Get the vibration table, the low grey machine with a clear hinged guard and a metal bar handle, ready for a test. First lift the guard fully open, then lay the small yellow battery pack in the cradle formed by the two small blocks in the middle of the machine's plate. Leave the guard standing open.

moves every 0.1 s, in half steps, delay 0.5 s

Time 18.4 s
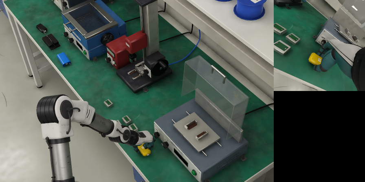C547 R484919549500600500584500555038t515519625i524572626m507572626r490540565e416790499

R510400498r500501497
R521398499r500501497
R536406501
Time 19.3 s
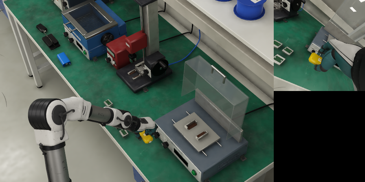C547 R489893550500600500584500555036t515521624i523572625m506571625r490541558e415777484

R600488505
R601490504
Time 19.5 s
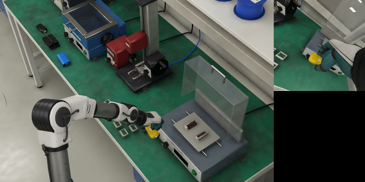C547 R496886550500600500584500554036t515521624i523571625m506571625r490542557e421774481

R597496505
R593504504
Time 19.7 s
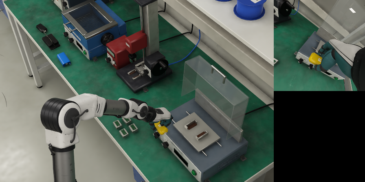C547 R506882551500600500583500555036t515521624i523571625m506571625r490542557e428774480

R563518503
R534524500
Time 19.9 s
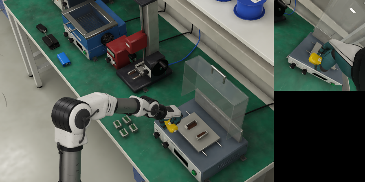C547 R517880552500600500583500556036t515521624i523571625m506571625r490543556e437775480

R511516499501498498500
hold
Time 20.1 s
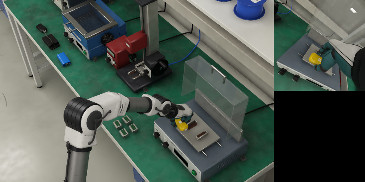C547 R528880553500600500583500556036t515521624i523571625m506571625r490543556e446777481

hold
hold
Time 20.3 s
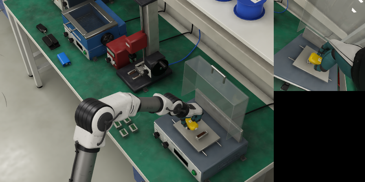C547 R538881554500600500583501556036t515521624i523571625m506571625r490543556e454780482

R500496497
hold
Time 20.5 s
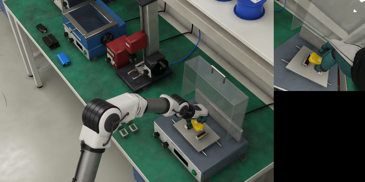C547 R542884554500600500583500556036t515521624i523571625m506571625r490543556e458782483

R500502497
R497514497
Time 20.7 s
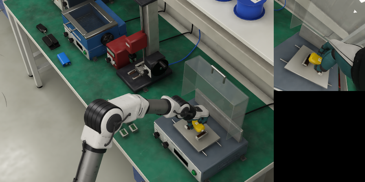C547 R543885554500600500582500557036t515521624i523571625m506571625r490543556e459782483

R497522497
R497520497
R500514497
R500512497
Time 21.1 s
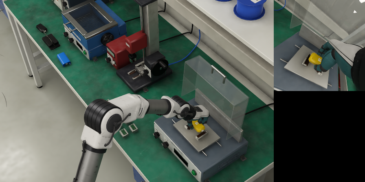C547 R543885554500600500582500557036t515521624i523571625m506571625r490543556e459782483

R500508497
hold
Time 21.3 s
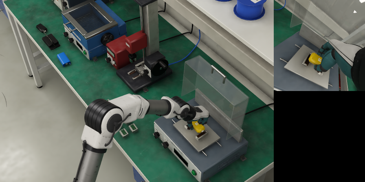C547 R543886554500600500582500557036t515521624i523571625m506571625r490543556e459783484

hold
Rt500514497i500493498m500493498
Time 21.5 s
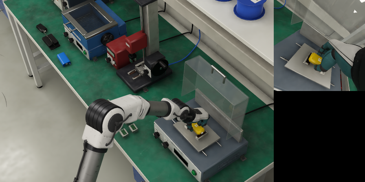C547 R543889554500600500582500557036t515521624i523571625m506571625r490543556e460784485

Rt500505499i500498499m500498499
Rt500499500i500501500m500501500
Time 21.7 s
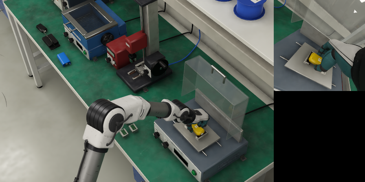C547 R543891554500600500582500557036t515521624i523571625m506571625r490543556e461785485

Rt500497500i500503500m500503500
Rt500495500i500505500m500505500
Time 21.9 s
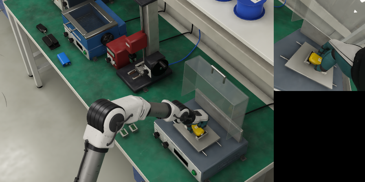C547 R543891554500600500582500557036t515520624i524571625m506571625r490543556e461785486

Rt500493500i500508500m500508500r500498504
Rt500496500i500506500m500506500r500497506
Ri500503500m500503500r500497507
R500492497t500496500i500505500m500505500r500499506
R500466497t500484500i500516500m500516500
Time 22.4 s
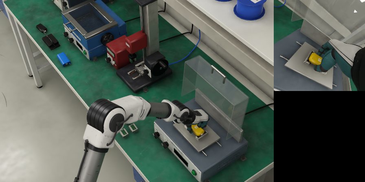C547 R543891554500600500582500557040t515518624i524573625m507573625r490543556e461785486

R497436495t500480500i500519500m500520500
R486410488
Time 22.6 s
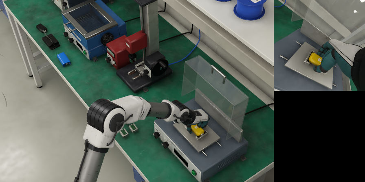C547 R543891554500600500582500557047t515515624i524577625m507577625r490542557e461785486

R474400481i500507500r500500501
R457404467
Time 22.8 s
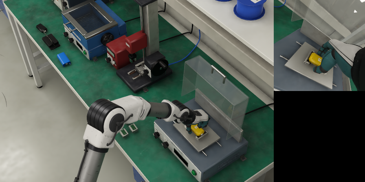C547 R543891554500600500582500557052t515513624i524580625m507580625r490540562e461785486

R439416454
R430424450
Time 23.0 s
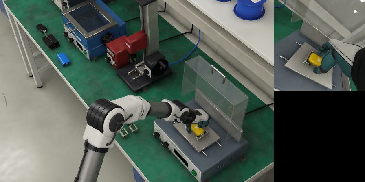C547 R543889554500600500582500557062t515508625i524586626m507586626r490540565e460784485

R432430451
R442444457
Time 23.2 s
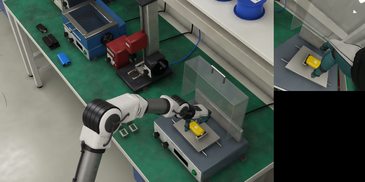C547 R541880553500600500582500557090t515494625i524599625m507599626r490540565e457780482

R459462468
R477478484
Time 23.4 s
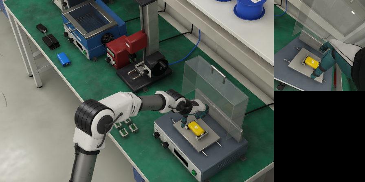C547 R539872551500600500582500557093t515493624i524601625m507601625r490540566e451775476

hold
R500496497
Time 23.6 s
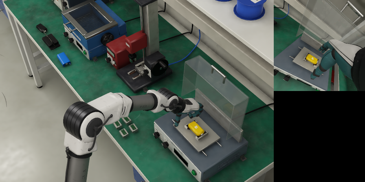C547 R530862545500600501582499557093t515492624i524601626m507601625r490540566e444769469

hold
hold
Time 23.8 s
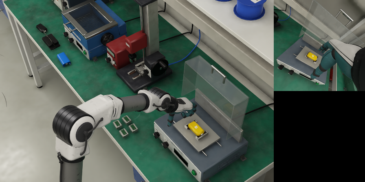C547 R524856541500600501582499557093t515492624i524601626m507601625r490540566e439765462

hold
hold
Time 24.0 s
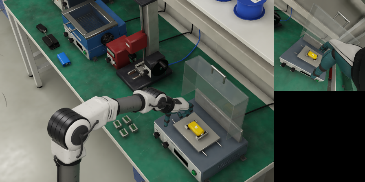C547 R521854539500600501582499557093t515492624i524601626m507601625r490540566e437764459

hold
hold
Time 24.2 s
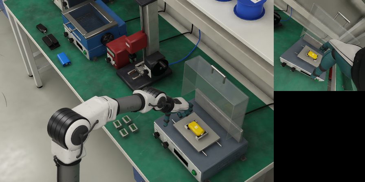C547 R521854539500600500582500557093t515492624i524601626m507601625r490540566e437764459

hold
hold
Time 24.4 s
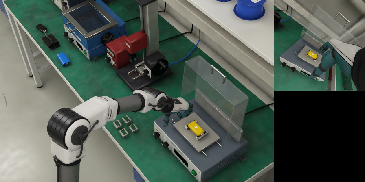C547 R521854539500600500582500557093t515492624i524601626m507601625r490540566e437764459

hold
hold
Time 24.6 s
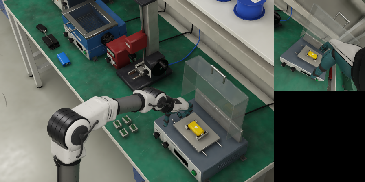C547 R521854539500600500582500557093t515492624i524601626m507601625r490540566e437764459

hold
hold
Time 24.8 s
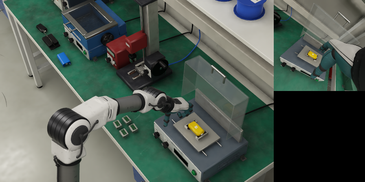C547 R521854539500600500582500557093t515492624i524601626m507601625r490540566e437764459

done
